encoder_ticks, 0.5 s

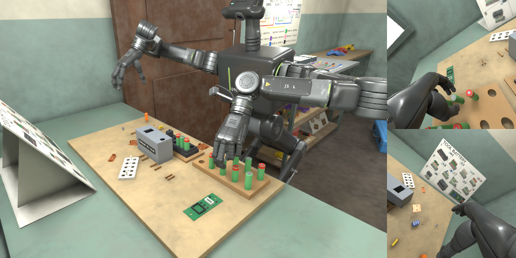R joints 122 64 -85 117 -99 86 -128, 488 -269 210, 0 0 -100, 100 0 0, 96, tips 15 -12 123, 21 106 124, 4 106 125, -13 107 122, -28 104 102. L joints 111 58 -96 126 60 -85 85, 487 231 84, 0 0 -100, -96 -26 0, 30, tips 15 -25 124, 24 -69 125, 6 -70 125, -10 -41 66, -21 -39 59. Torso joints 176. Base. Camera 952 608 468, -61 -67 -43, -74 68 -1
3437,2780,1083,3375,917,3022,595,96,15,-12,123,21,106,124,4,106,125,-13,107,122,-28,104,102,3306,2709,961,3481,2728,1078,3011,30,15,-25,124,24,-69,125,6,-70,125,-10,-41,66,-21,-39,59,176,0,0,2048

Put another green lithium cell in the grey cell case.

3437,2780,1083,3375,917,3022,595,96,15,-12,123,21,106,124,4,106,125,-13,107,122,-28,104,102,3306,2708,961,3482,2728,1077,3011,20,15,-30,124,24,-65,125,6,-65,125,-10,-41,66,-21,-38,59,176,0,0,2048
